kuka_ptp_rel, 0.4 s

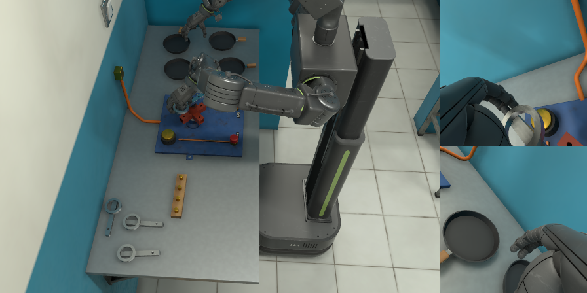R joints 109 82 -124 105 81 -38 12, 502 -394 117, 0 0 -100, 97 26 0, 68, tips 13 -1 105, 20 80 105, 5 80 105, -8 34 55, -18 33 50. L joints 116 17 -123 109 71 -75 126, 513 53 164, 1 -6 -100, -87 -49 2, 50, tips 12 -8 105, 20 -71 105, 6 -71 105, -9 -34 48, -18 -34 44. Torso joints 718. Base. Camera 321 1041 1279, 3 -59 -81, -100 -5 0

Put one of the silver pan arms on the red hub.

R: PTP_REL {A1 0.05, A2 -0.04, A3 0.03, A4 0.01, A5 0.02, A6 -0.10, A7 0.03}
R: GRIP(67.7)
L: PTP_REL {A1 -1.62, A2 2.39, A3 -4.48, A4 -9.39, A5 -0.92, A6 7.41, A7 -9.58}
L: GRIP(35.9)
